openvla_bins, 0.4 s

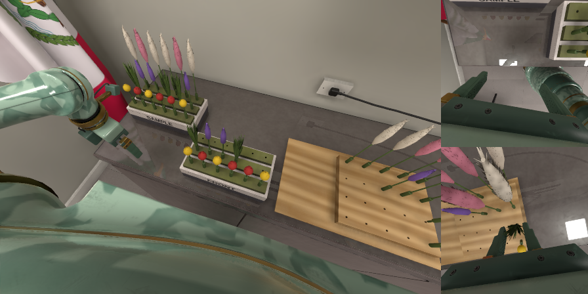R 661 160 428, 12 19 98, 94 29 -17, 34. L -284 -9 510, 3 45 89, 85 46 -27, 110. Base. Camera 639, 0 -50 -86

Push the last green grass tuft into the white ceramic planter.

89 99 99 128 115 105 69 128 128 128 128 128 128 255 128 128 128
